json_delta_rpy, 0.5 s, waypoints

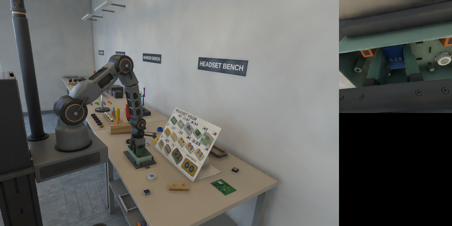R 412 26 30, 1 0 -100, -12 -99 -1, 27. Base. Camera -136 -916 610, 61 74 -29, 78 -62 5

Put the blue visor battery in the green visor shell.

{"arm": {"position": {"x": 0.0, "y": 0.1, "z": 0.9}, "grip": 0.45}, "base": {"forward": -0.6, "left": 0.0, "turn_left": -0.1}}
